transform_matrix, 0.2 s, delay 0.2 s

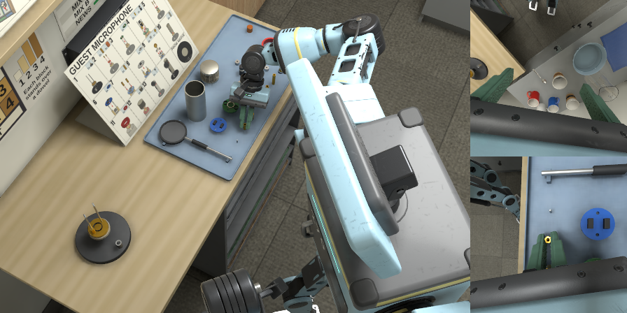R 127 -529 34, 24 44 -87, 88 -48 0, 8. L 336 143 454, 0 0 -100, 0 100 0, 110. Base. Camera 388 359 1464, -12 -48 -87, -97 24 1
right matrix: 0.414 0.879 0.237 0.127 0.760 -0.477 0.441 -0.529 0.500 -0.002 -0.866 0.034; gripper: 0.008
left matrix: -1.000 0.000 0.000 0.336 0.000 1.000 -0.001 0.143 0.000 -0.001 -1.000 0.454; gripper: 0.110
base: 0.000 0.000 0.000

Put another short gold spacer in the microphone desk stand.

right matrix: 0.416 0.878 0.238 0.179 0.761 -0.479 0.438 -0.503 0.499 -0.001 -0.867 0.095; gripper: 0.000
left matrix: -1.000 0.000 0.000 0.336 0.000 1.000 -0.002 0.144 0.000 -0.002 -1.000 0.454
